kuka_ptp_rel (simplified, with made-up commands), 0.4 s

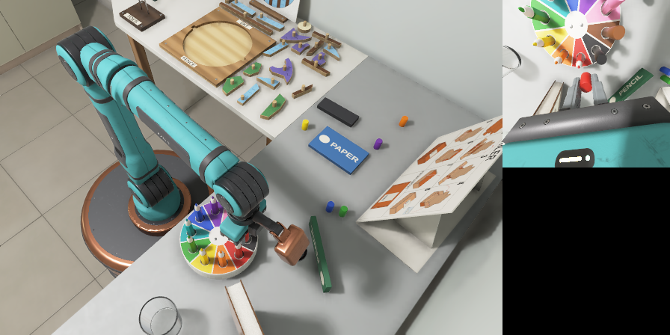R joints 22 -8 101 0 86 -8, 542 -192 175, 0 1 -100, 23 97 1, 20. Base. Camera 704 -513 1027, -22 50 -84, 92 39 -1

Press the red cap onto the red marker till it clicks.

PTP_REL {A1 1.00, A2 -0.41, A3 0.68, A4 0.20, A5 -0.24, A6 -0.29}
GRIP(0.0)
